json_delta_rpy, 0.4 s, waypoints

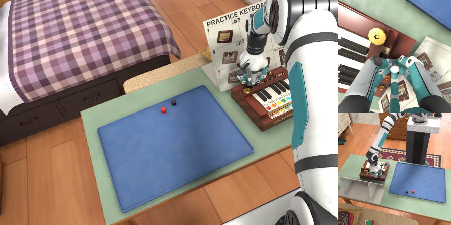R 660 -290 74, 0 0 -100, 90 -43 0, 13, tips 0 -15 145, 14 -6 146, 8 12 145, -9 11 145, -13 -5 146. Base. Camera 46 195 826, 63 -14 -77, -36 -92 -13

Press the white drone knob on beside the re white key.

{"arm": {"position": {"x": 0.6, "y": 0.0, "z": 1.8}, "rotation": {"roll": 0.1, "pitch": 0.2, "yaw": 0.0}, "grip": 0.00, "thumb": {"thumb_x": 0.0, "thumb_y": 16.6, "thumb_z": -10.3}, "index": {"index_x": -24.8, "index_y": 8.7, "index_z": -16.9}, "middle": {"middle_x": -13.6, "middle_y": -19.4, "middle_z": -15.2}, "ring": {"ring_x": 15.1, "ring_y": -20.6, "ring_z": -16.8}, "little": {"little_x": 25.1, "little_y": 9.1, "little_z": -18.0}}, "base": {"forward": 0.1, "left": -0.1, "turn_left": 0.0}}
